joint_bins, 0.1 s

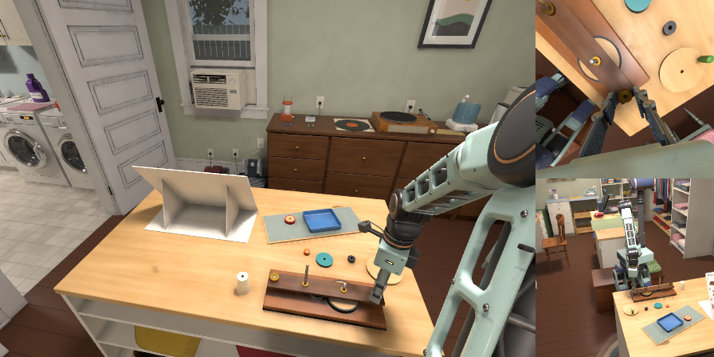R joints 43 25 20 117 -13 40 -68, 412 -185 83, 0 1 -100, 80 -60 -1, 38. Torso joints 384. Base. Camera 10 131 683, 85 -4 -52, -4 -100 0

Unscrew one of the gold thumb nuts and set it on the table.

120 127 119 128 135 128 162 70 128 128 128 128
